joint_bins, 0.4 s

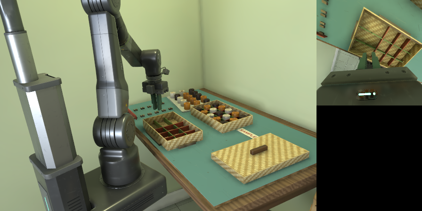R joints -35 15 110 0 55 20, 366 136 127, 0 0 -100, 26 -97 0, 14. Torso joints 427. Base. Camera -353 -773 554, 59 74 -34, 75 -65 -10

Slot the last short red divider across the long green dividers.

99 144 107 127 133 98 33 128 128 128 128
